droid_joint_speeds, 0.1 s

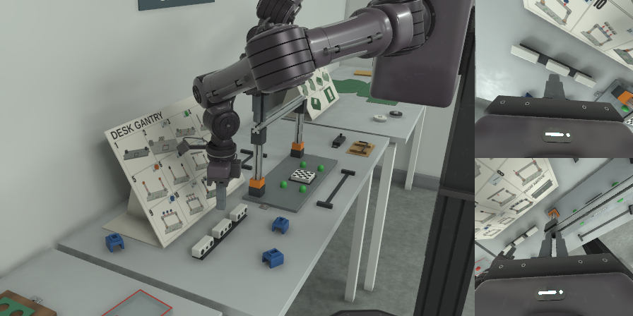R joints 116 -7 -116 92 -60 25 -141, 411 93 1021, -1 0 -100, -50 -87 0, 8. L joints 77 69 -102 108 -68 -11 147, 396 327 873, 0 -1 -100, 34 -94 0, 0. Torso joints 797. Base. Camera -75 1174 1399, 42 -82 -39, -89 -46 2

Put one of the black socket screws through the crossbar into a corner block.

[0.00, 0.00, 0.00, -0.01, 0.00, 0.00, 0.00, 1.00, 0.00, 0.00, 0.00, -0.01, 0.00, 0.00, 0.00, 1.00, 0.000, 0.000, 0.000, 0.00]
